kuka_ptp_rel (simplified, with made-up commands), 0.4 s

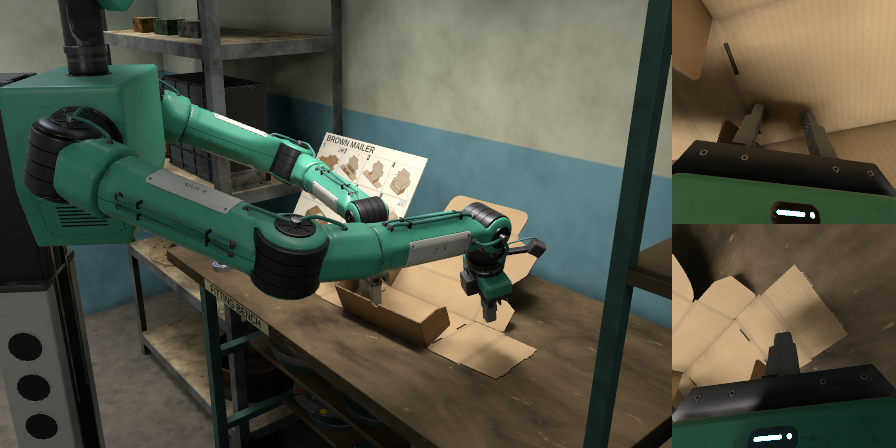R joints 73 29 -78 60 83 -68 21, 787 -201 89, 20 26 -94, 16 -96 -23, 0. L joints 64 16 -83 85 62 -87 85, 587 5 16, 4 1 -100, 28 -96 0, 52. Torso joints 705. Base. Camera 431 -1245 669, 6 94 -35, 100 -7 -1

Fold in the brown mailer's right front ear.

R: PTP_REL {A1 -0.01, A2 0.17, A3 -0.01, A4 0.32, A5 -0.05, A6 0.03, A7 0.16}
R: GRIP(0.4)
L: PTP_REL {A1 1.91, A2 -4.45, A3 1.36, A4 -5.33, A5 1.29, A6 -1.65, A7 5.42}
L: GRIP(89.6)
